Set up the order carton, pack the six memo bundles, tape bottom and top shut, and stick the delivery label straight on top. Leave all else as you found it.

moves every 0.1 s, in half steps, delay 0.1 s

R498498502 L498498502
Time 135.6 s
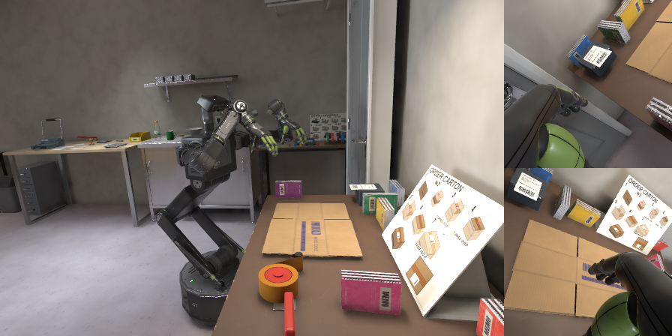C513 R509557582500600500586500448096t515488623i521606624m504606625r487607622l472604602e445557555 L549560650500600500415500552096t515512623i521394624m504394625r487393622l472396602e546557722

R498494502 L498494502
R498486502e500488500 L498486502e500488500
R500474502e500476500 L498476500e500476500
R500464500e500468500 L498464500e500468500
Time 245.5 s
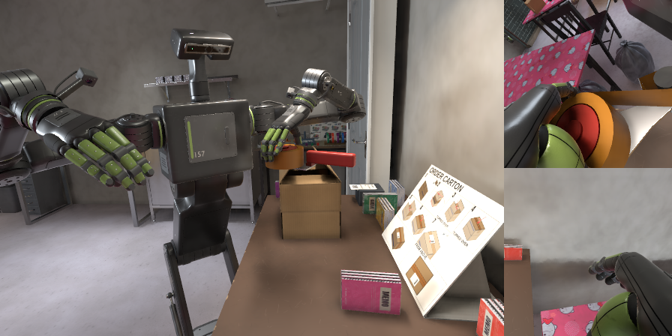C513 R456521363545588514571474434096t515488623i521606624m504606625r487607622l472603603e363522411 L523537462500600500587500550096t515504624i521386618m504388622r487391620l472396603e588511530

B464507570
B461507574
B459507577
B459508579
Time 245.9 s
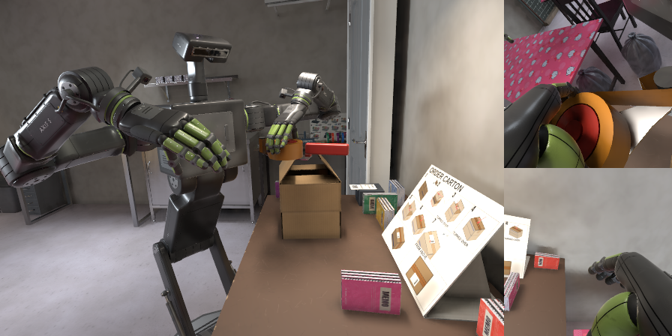C513 R478521378542588522582474448096t515488623i521606624m504606625r487607622l472603603e380522408 L526537488500600500576500565096t515504624i521386618m504388622r487391620l472396603e574511572

B458508581
B457507582
B458507581
B459508579
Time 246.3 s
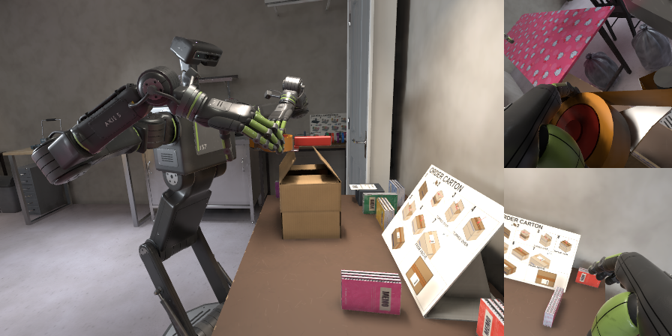C513 R505521409534588533593474473096t515488623i521606624m504606625r487607622l472603603e399522410 L520537528500600500556500583096t515504624i521386618m504388622r487391620l472396603e547511617

B459508578
L498496500 B461507575
B463506571
B466506566
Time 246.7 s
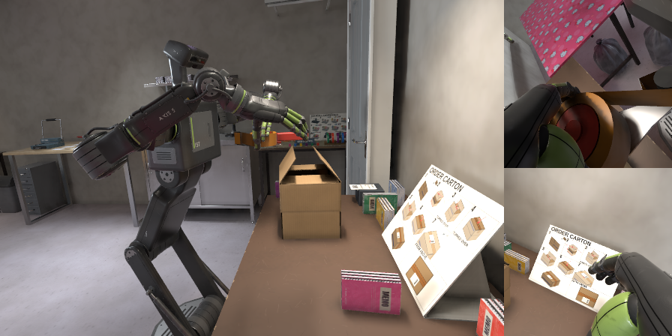C513 R519521440525588540597474495096t515488623i521606624m504606625r487607622l472603603e417522416 L506537559500600500534500594096t515504624i521386618m504388622r487391620l472396603e512511652

B469506560
B472506554
B475505547
B479505540
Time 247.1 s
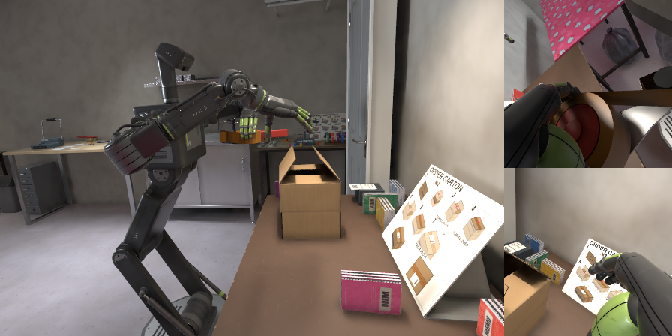C513 R525521463518588544596474512096t515488623i521606624m504606625r487607622l472603603e430522423 L492537578500600500518500598096t515504624i521386618m504388622r487391620l472396603e479511673

B483504533
B487503525
B492502517
B496501508
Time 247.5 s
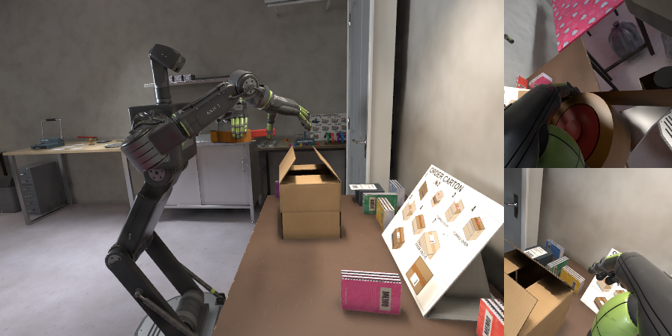C513 R527521481513588546594474523096t515488623i521606624m504606625r487607622l472603603e437522429 L480537591500600500506500600096t515504624i521386618m504388622r487391620l472396603e459511682

hold
hold
hold
hold
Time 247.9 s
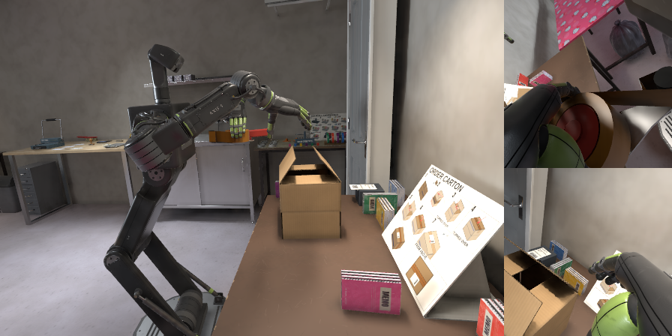C513 R527521483512588546593474525096t515488623i521606624m504606625r487607622l472603603e437522429 L479537593500600500504500600096t515504624i521386618m504388622r487391620l472396603e456511683

Li498517505l503504502
hold
hold
hold
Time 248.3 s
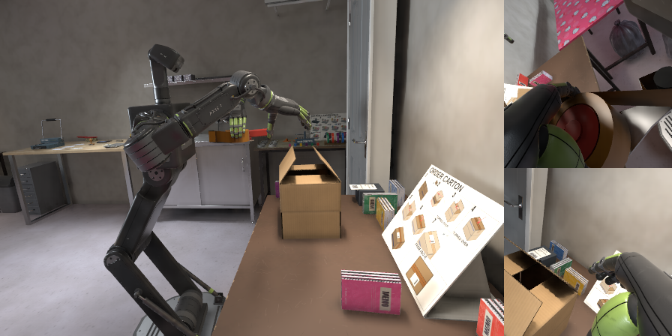C513 R527521483512588546593474525096t515488623i521606624m504606625r487607622l472603603e437522429 L479537593500600500504500600096t515504624i521386618m504388622r487391620l472396603e456511683

hold
hold
hold
hold
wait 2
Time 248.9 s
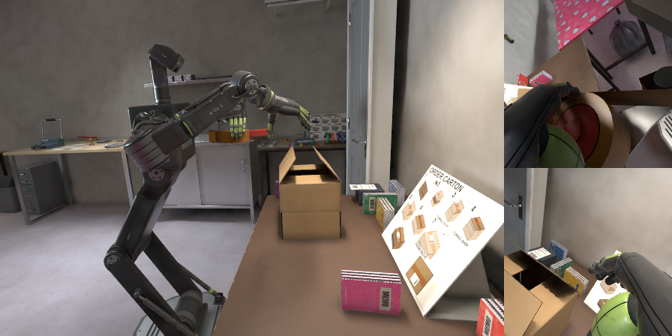C513 R527521483512588546593474525096t515488623i521606624m504606625r487607622l472603603e437522429 L479537592500600500504500600096t515504624i521386618m504388622r487391620l472396603e456511683

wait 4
Rt500498499i500503499m500501499
Rt500490496i500512495m500507496r500504498l500503498
Rt498483490i499515490m500516490r500508495l499509494
Rt500480486i500520485m500517488r500518488l499513490
Rt498486488m500517487r500519486l497519483
Rt501492492l498514486
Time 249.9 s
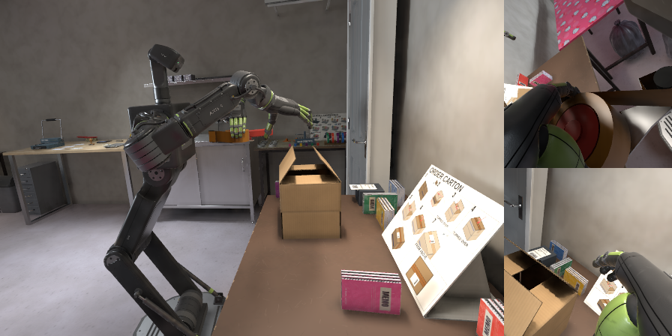C513 R527521483512588546593474525096t514472615i521620616m504620617r487615617l472610598e437522429 L479537592500600500504500600096t515504624i521386618m504388622r487391620l472396603e456511683

Ri500503497m500506495r500508493
Rt501498498
Rr500502498l499504496 L498494500500498500500
L511488493497492510500
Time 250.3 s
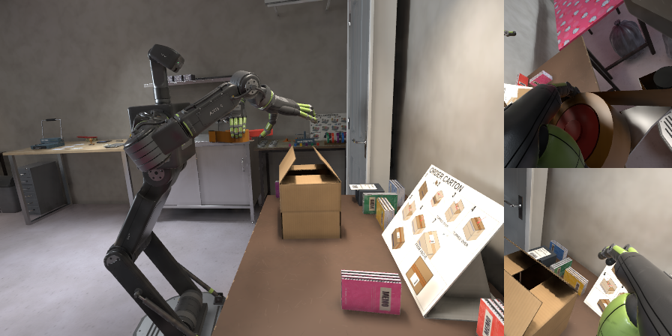C513 R527521483512588546593474525096t515464607i521630608m504630609r487629606l470622588e437522429 L479537592500600500504500600096t515504624i521386618m504388622r487391620l472396603e456511683

L526482487495482522500
L532480484494478527500
L533480482492478527500
L533480482492476527500
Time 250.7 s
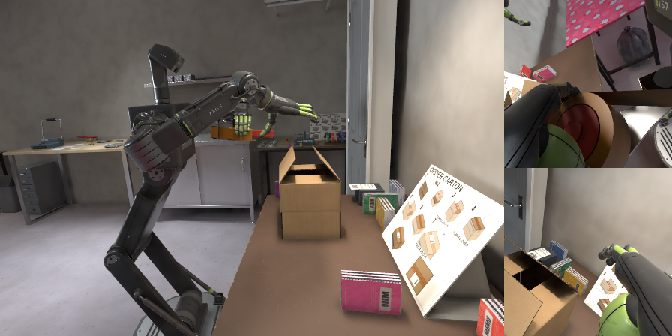C513 R527521483512588546593474525096t515463606i521630607m504630608r487631604l469625583e437522429 L483534590486599496493503600096t515504624i521386618m504388622r487391620l472396603e460511681

L530478484494476527500
L530478486494478525500
L530480484492478525500
L532480484492476527500
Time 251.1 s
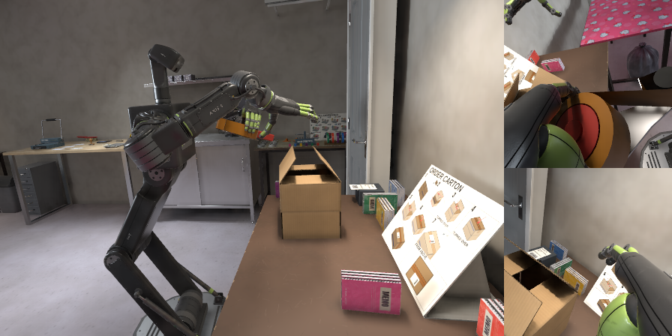C513 R527521483512588546593474525096t515463606i521630607m504630608r487631604l469625583e437522429 L489531586469594488477504597096t515504624i521386618m504388622r487391620l472396603e465511677

L532480484492476527500
L532480484494478527500
L530480486494478527500e514494488
L530482486492476527500
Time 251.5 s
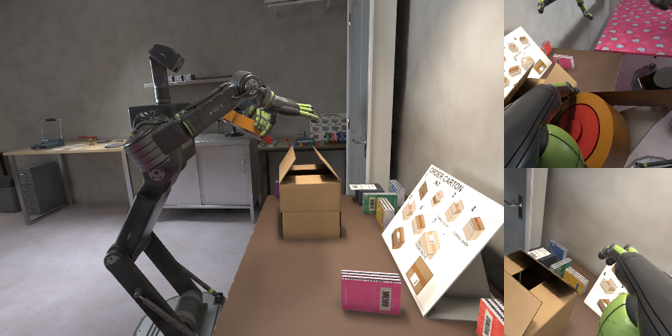C513 R527521483512588546593474525096t515463606i521630607m504630608r487631604l469625583e437522429 L496527582453585476459503591096t515504624i521386618m504388622r487391620l472396603e469512674

L530480486492476525500
L530482486494478525500
L530482486494478527500t495465499i498515505r503510503l503505502
L529482484492476527500
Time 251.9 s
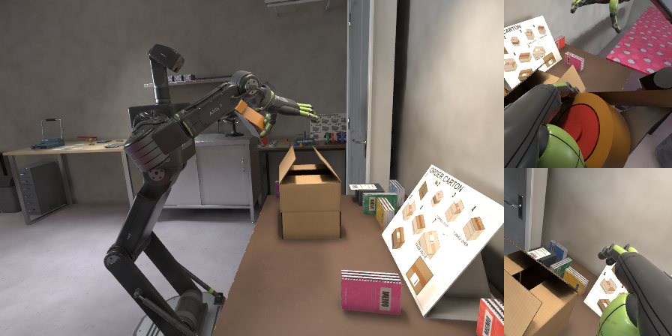C513 R527521483512588546593474525096t515463606i521630607m504630608r487631604l469625583e437522429 L504523577441571462442496582096t515504624i521386618m504388622r487391620l472396603e472511671

R495496505 L528482486492476527500
R473484537495490491500 L528482486494478527500
R450470572490478483500 L528482486494478527500
R439466588487472480500 L526480485492476527500e510492489
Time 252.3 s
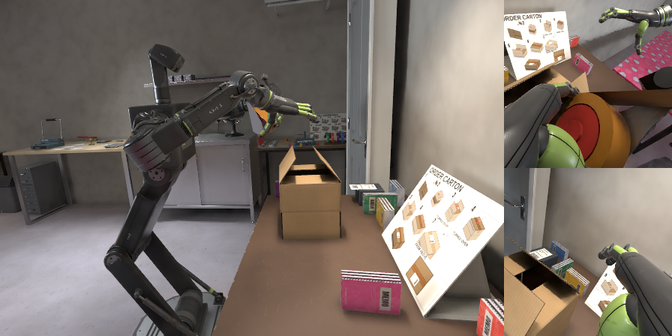C513 R525520486513588545592472528096t515463606i521630607m504630608r487631604l469625583e436522429 L511519573435555447431486571096t515504624i521386618m504388622r487390620l471397603e474512669

R437464592487472480500 L526482487492476527500
R439464592489472480500 L528482488494476527500
R439466592489472480500 L528484486494476527500
R441468591489472480500 L529482484492478527500
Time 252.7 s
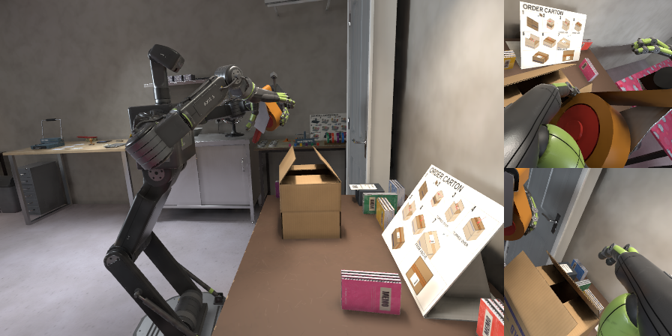C513 R512513505518590539579463549096t515463606i521630607m504630608r487631604l469625583e439521430 L517515569436538433424473559096t515504624i521386618m504388622r487390620l471397603e476511667

R445468587489472480500 L527482483492478527500
R450472584489470480500e557484528 L525482483494476527500
R456476581487470480500 L524482485494476527500
R465480578487472480500 L524480485492478527500
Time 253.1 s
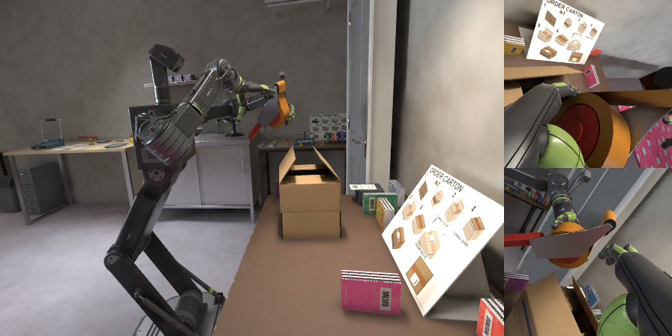C513 R501507524524591535560458568096t515463606i521630607m504630608r487631604l469625583e450518434 L524511565442521421421459547096t515504624i521386618m504388622r487390620l471397603e477510666

R471486577489472480500 L526482485492478527500
R480490572489472480500 L525482483494476527500
R486492569489472480500 L523482481494476527500
R493494564489472478500 L523480483494478527500
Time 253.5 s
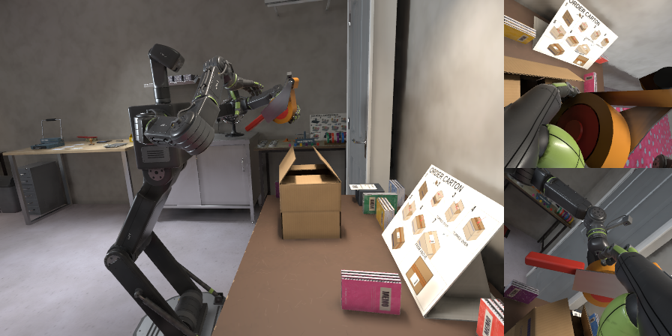C513 R495504541531590532537458583096t515463606i521630607m504630608r487631604l469625583e464515444 L531507561455505411424445535096t515504624i521386618m504388622r487390620l471397603e478508664

R497498564487470478500 L522480485494478527500e510492485
R499498563487470478500 L512488489496486518500e505500493
R498498560489472480500
R497498538494484487500 L498494500500498500500
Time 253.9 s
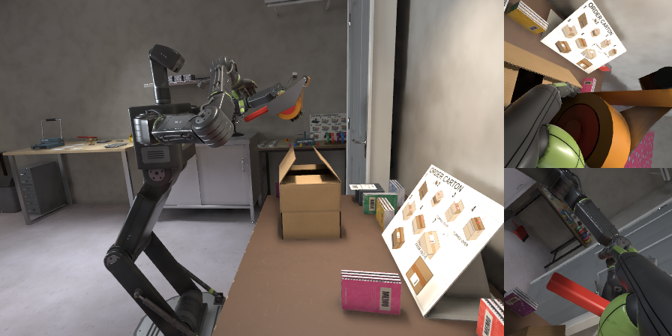C513 R495504553537588530514463592096t515463606i521630607m504630608r487631604l469625583e475513456 L536504557467495406431434528096t515504624i521386618m504388622r487390620l471397603e479506662

R496500514
hold
hold
hold
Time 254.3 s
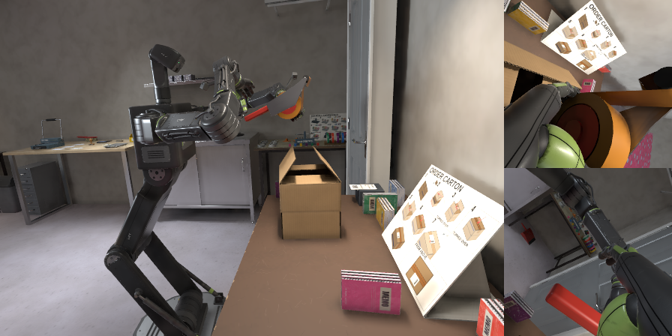C513 R496504560541586530502466594096t515463606i521630607m504630608r487631604l469625583e478512460 L537504558469494405431433527096t515504624i521386618m504388622r487390620l471397603e479506662

hold
R498498498 L496498499
R499498496 L494498497
hold
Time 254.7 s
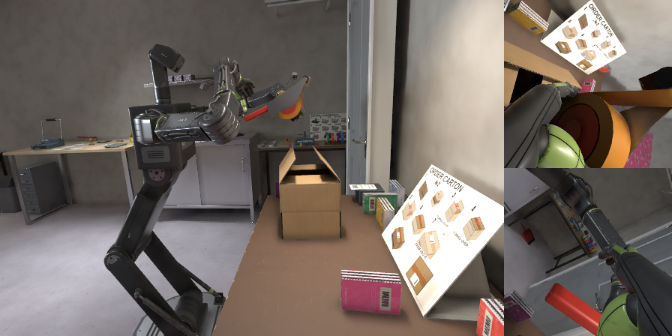C513 R496504560541586530502466594096t515463606i521630607m504630608r487631604l469625583e478512460 L537504557469494405431433527096t515504624i521386618m504388622r487390620l471397603e479506662

hold
hold
hold
R506520533498498500500
R516544563496496501500
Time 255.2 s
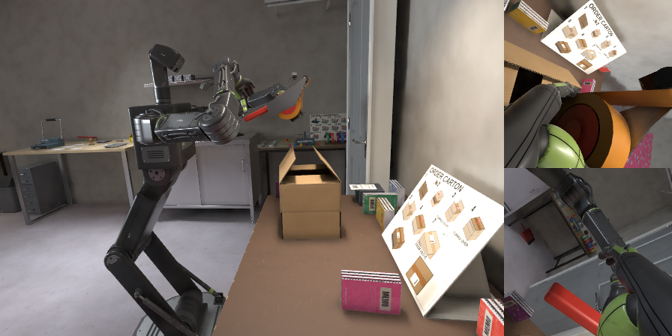C513 R496504559541586531502466594096t515463606i521630607m504630608r487631604l469625583e478512459 L536504557469494405431433527096t515504624i521386618m504388622r487390620l471397603e479506662

R520556557
R522558533498500500500e508528513
R519558507 Lm501517503l504504501
R517554492
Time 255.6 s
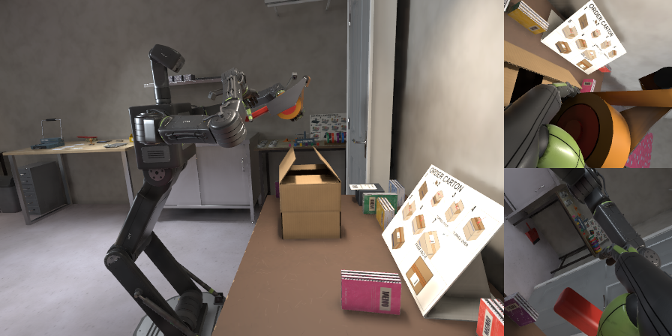C513 R501516570539587529501468595096t515463606i521630607m504630608r487631604l469625583e482517467 L537504557469494405431433527096t515504624i521386618m504388622r487390620l471397603e479506662

R514544490
R510530497
R508524503
R505520505
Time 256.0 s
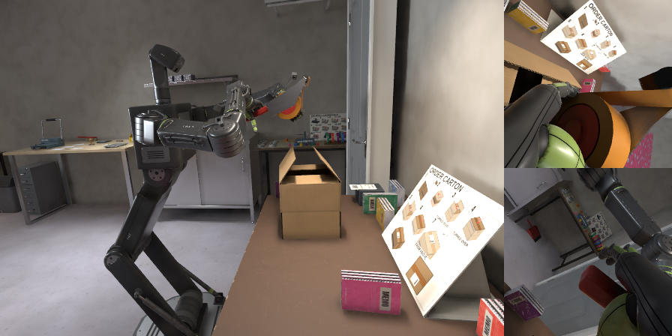C513 R504525569540587529501468595096t515463606i521630607m504630608r487631604l469625583e481523465 L536504557469494405431433527096t515504624i521386618m504388622r487390620l472396603e479506662

R502512502
hold
hold
hold
hold
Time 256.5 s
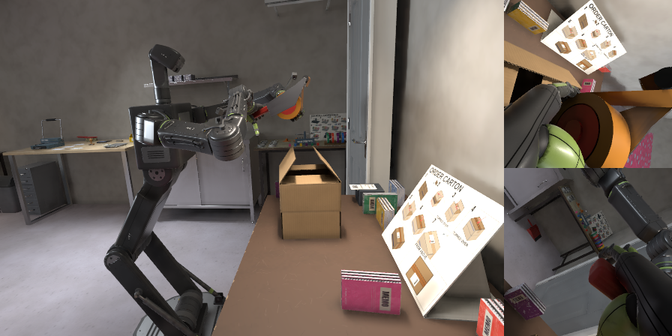C513 R506529570540587529501468595096t515463606i521630607m504630608r487631604l469625583e481526465 L537504557469494405431433527096t515504624i521386618m504388622r487390620l472396602e479506662

Ri501494506m500495507r499495507l496492509
Ri501493507m500491508r499488508l498494508 L498496500500500502500
Ri501484509m499487507r498483509l498495506
Ri502482508m498487506r497482508l500489510
Ri504482507m498482504r495481506l495485511
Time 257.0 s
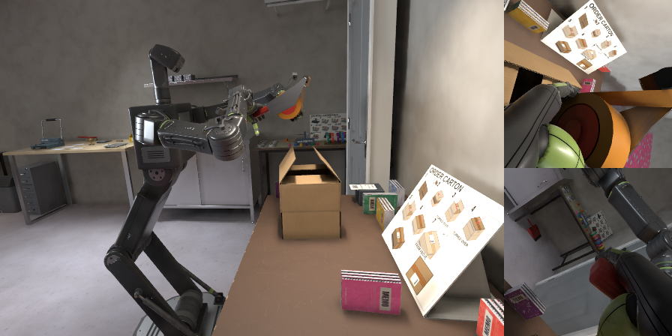C513 R506529570540587529501468595096t515463606i522622614m504622615r486620612l467619591e481525465 L537504557469494405431433527096t515504624i521386618m504388622r487390620l472396602e479506662

Ri504481505m500482503r497481505l494484511
Ri503481504m502482502r499481503l495483509
Ri501481502m502482500r501482501l497483507
Ri499482500m501482499r502482500l498482506
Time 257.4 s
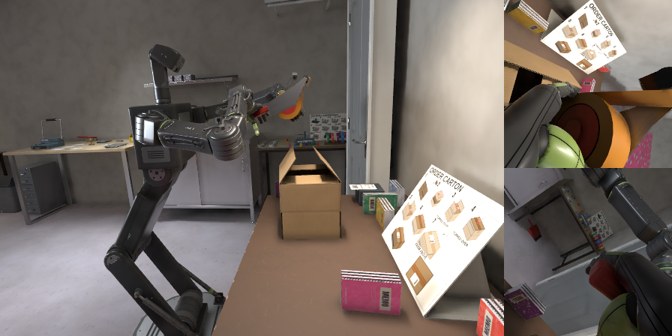C513 R506529570540587529501468595096t515463606i527597622m503601620r482597619l461602603e481525465 L537504557469494405431433527096t515504624i521386618m504388622r487390620l472396602e479506662

Ri498482499m500483498r502482499l499482504
Ri497482497m500483496r503483497l501482503
Ri498483496m501484495r503483496l505484501
Ri496492501m500491503r503493503l511491500
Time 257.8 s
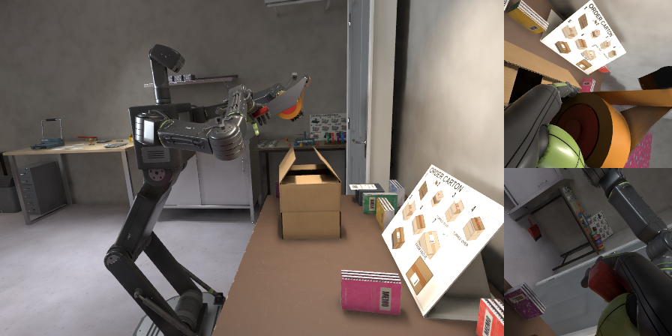C513 R506529570540587529501469595096t515463606i525574622m504579618r485574618l459579610e481525465 L537504557469494405431433527096t515504624i521386618m504388622r487390620l472396602e479506662

Ri498492501m499491503r501492502l512488499
Ri498484493m500487496r502485493l508486498 Lt497465499i498515505m499517502
Ri499484493m501485492r501484493l505485497
Ri499484492m501485491r502485492l505486496
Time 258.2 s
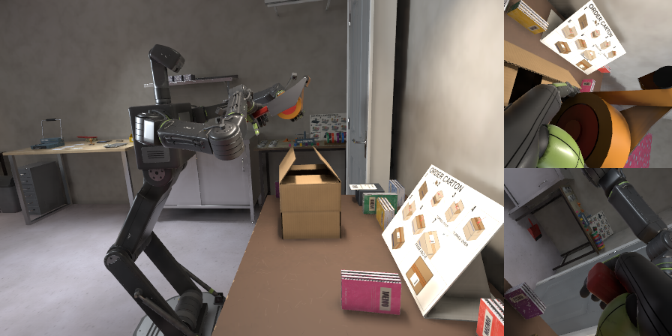C513 R506529570540587528501469595087t515463606i522564622m504567619r487564620l470567610e481525465 L537504557469494405431433527096t514504624i521386618m504388622r487390620l472396602e479506662

Ri498486490m501487490r501487490l506487494
Ri498487489m500488489r502487490l506487493
Ri498488489m501489489r501488489l505488492
Ri499490488m501490488r502490488l504488491
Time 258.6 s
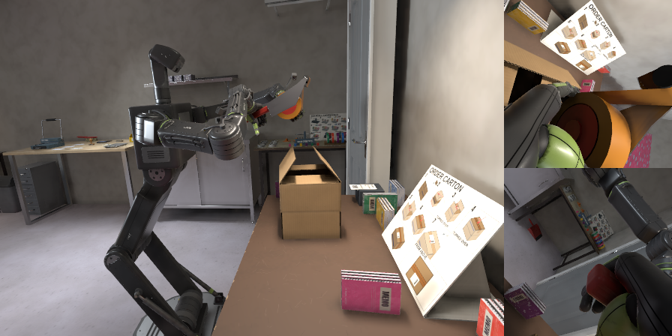C513 R506528570540587528501469595065t515463606i520540607m505547605r489541604l477547603e481525465 L537504557470494405430433527096t514504624i521386618m504388622r487390620l472396603e479506663

Ri499493490m500491488r501490487l504489491
Ri500496492m500492487r501492487l505490490
Ri500499494m500494487r501493487l506492489
Ri500499494m500495487r501496488l507493489
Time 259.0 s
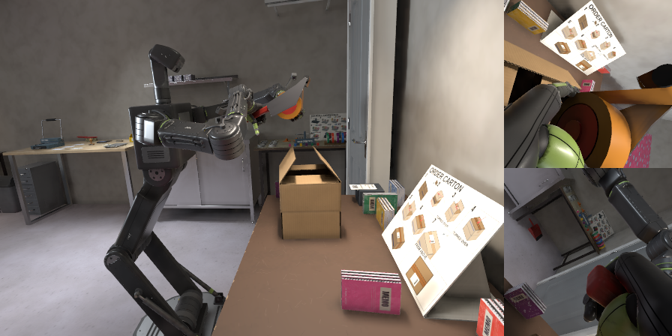C513 R506528570540587528501469595055t515463606i519530595m506536592r491530592l480535594e481525465 L537504557470494405430433527096t514504624i521386618m504388622r487390620l472396603e479506663

Ri500501495m500500493r500502495l504499494 Lt498465499r502510503
Ri500500494m500500492r500500493l504497492
Ri500501495m500502494r499501493l502497492
Ri500501494m500502493r499500492l501495490
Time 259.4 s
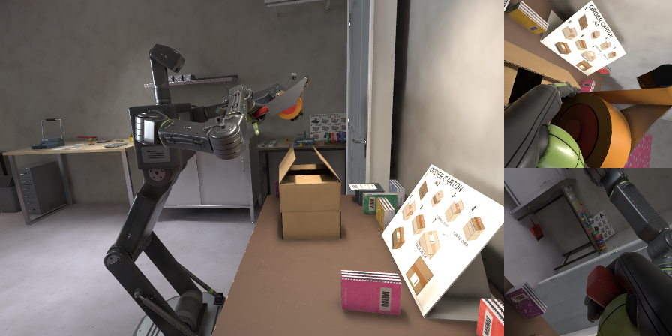C513 R506529570539588528500470595053t515463606i519530587m506532577r492527579l482529584e481525466 L536504557470494405430433526096t515503624i521386618m504388622r487390620l472396603e479506663

Ri500501495m500503495r499502494l500496490
Ri500501495m500503495r499502495l500497491
Rt500501501i500501495m500503496r500503496l501499494
Ri500502495m500503495r500503496l502500498 L497494504
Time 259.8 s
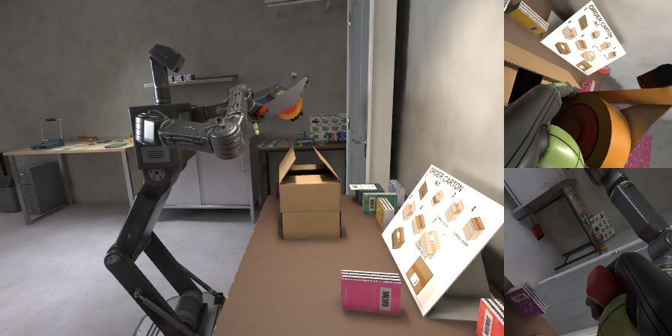C513 R506529570539588528500470595055t515463606i519531580m506535570r491528570l481524573e481525466 L536504556470494405430433526096t515503624i521385617m504387622r486390620l472396603e479506663

Ri501502496m500503496r500503496
Ri501502496m500503496r499503496
Ri501502496m500503496r499503496
Ri500503496m500503495r499503496
Ri500503496r499503496
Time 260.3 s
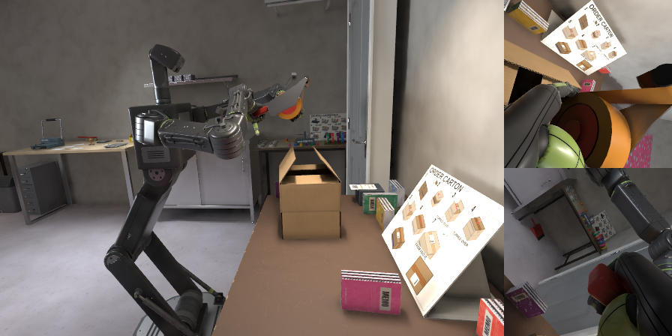C513 R506529570540588527500470595056t516464607i520534573m506536568r491531565l481524572e481525466 L536504556470494405430433526096t515503624i520385617m504388622r486390620l472396603e479506663

Ri500503496m499503495r499503495 L499496504t498474501i500512505m499513502r503507502l502501500
Ri500503496 Lt499491501i500504502m500504501r501502501l501501500
Lt500501500i500499499m500499499r500499499l500499500
Ri501503496m500504497r500504496 Lt499503500i500498498m500497498r500497498l500498499
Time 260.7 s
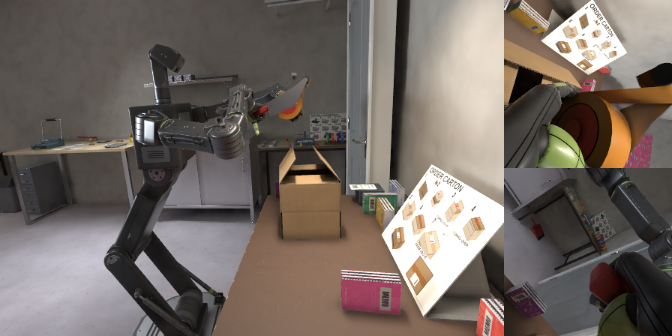C513 R506529570540588527500470596058t515464607i520538568m505537566r491532564l481524572e481525466 L536505556470494405431433526096t516504624i520384617m504387622r486390620l471396603e479506662

Ri501503496m501504497 Lt499505500i500496497m500496497r501496497l501496497
Ri501503496m501504497r500503496l501500498 Lt499518494i500488491m501485487r501484488l499484487
Ri501503496m501504497r500503495l500499497 L496498497500502498500t500527485m501486486r502479483l497477476
Rm500504496r499503494l500499496 Lt501525484m501487487r503482484l498479478
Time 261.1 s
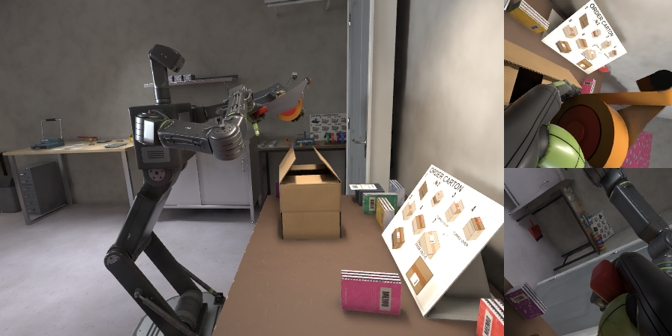C513 R506529570539587529500469595061t515464607i521540566m506539566r491533564l482524572e481525465 L537504557469494405431433527096t515511623i520379613m504380618r486382616l471392600e479506662

Ri500503496r499502494l499499496 Lt499515488m500495496r501492493l499491490
Rm499503495r498502493l499499496 Lt499508493m500499501r500501500l500499499
Lt499503496i500499500r499503503
Lt500501498
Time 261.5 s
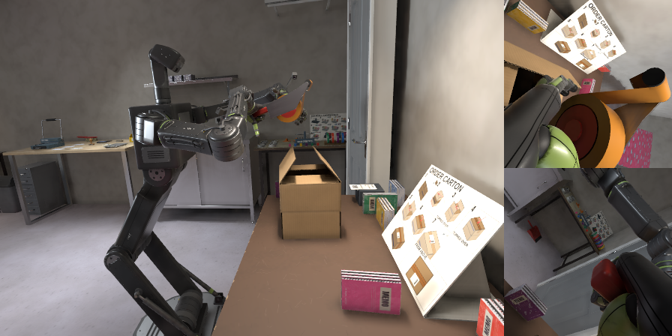C513 R506529570538587529501468595061t515464607i521541565m506539565r491533563l480523568e481526465 L537504557468494405431433527096t515536608i521371607m504368607r488366602l469374581e479506662

hold
Lm500501500
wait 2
Ri500503497m500503498r500504498l503507502
Rm499504498r500505498
Rr500505499
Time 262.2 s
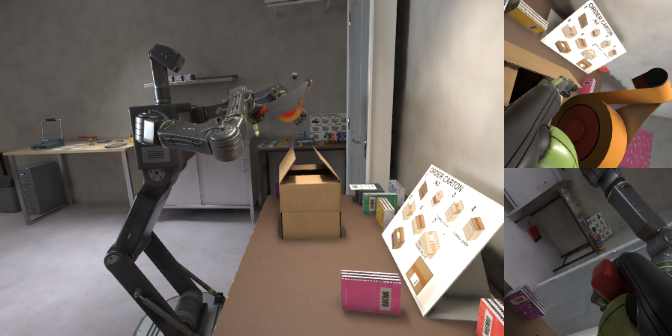C513 R506529570538587530501467595061t515464607i520541565m506539565r491533562l480524567e481526465 L537504557468494405431433527096t515537606i521370607m504370608r487369604l469375583e479506662

Rr499504497l501503501
Ri501503495m499503495r499503495
Ri501502495m500503494r498501492
hold
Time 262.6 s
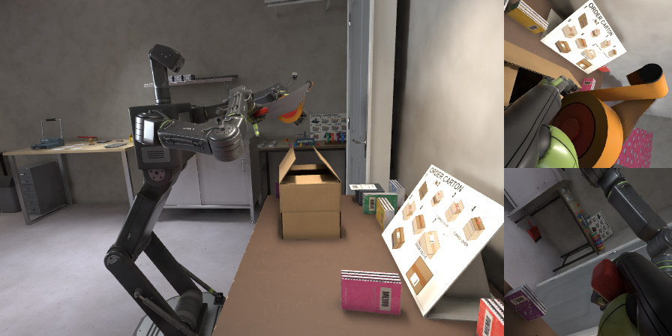C513 R506529570538587530501467595062t515464607i520541565m505540566r491535565l481530569e481526465 L536504557468494405431433527096t515537606i521370607m504370608r487369604l469375583e479506662

hold
hold
Ri500503498m500502498r500504496
Ri499504498m500504498
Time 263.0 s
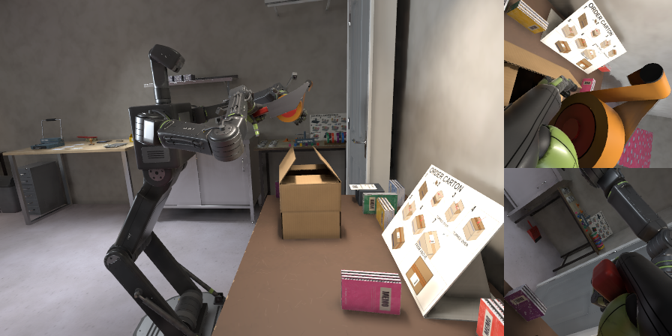C513 R506529570538587530501467595061t515464607i521540564m505539565r490533563l481531569e481526465 L536504557468494405431433527096t515537606i521370607m504370608r487369604l469375583e479506662

R496494497m500504497
Ri499504497r500503495l501502500
Rr500502494l501503500
Ri501503495m499503495r499502493l501503501
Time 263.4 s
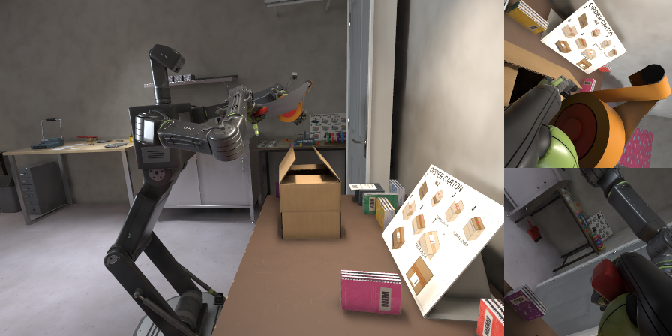C513 R506529570538587530501467595062t515464607i520542565m506540566r491534564l481532569e481526465 L537504557468494405431433527096t515537606i521370607m504370608r487369604l469375583e479506662

hold
L499498504
L507500533
L518502563
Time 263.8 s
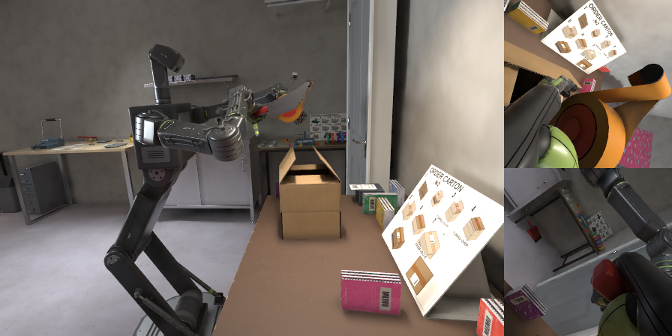C513 R506529570538587530501467595061t515464607i520541565m505539565r491534563l480534570e481526465 L537504558468494405431433527096t515537606i521370607m504370608r487369604l469375583e479506662

L524502578
L523502580
L524502578
R496494497 L520502571
